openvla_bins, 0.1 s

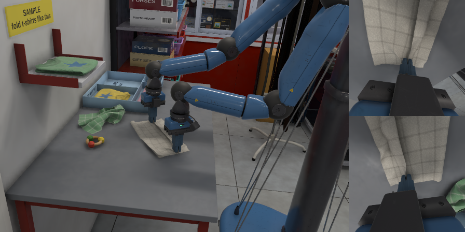R -98 13 1355, -7 90 44, -90 13 -41, 2. L 9 119 1152, -7 90 43, 90 -13 41, 2. Base. Camera 1443, 7 -90 -43

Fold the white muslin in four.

128 129 129 128 128 128 0 128 129 128 128 128 128 0 128 128 128
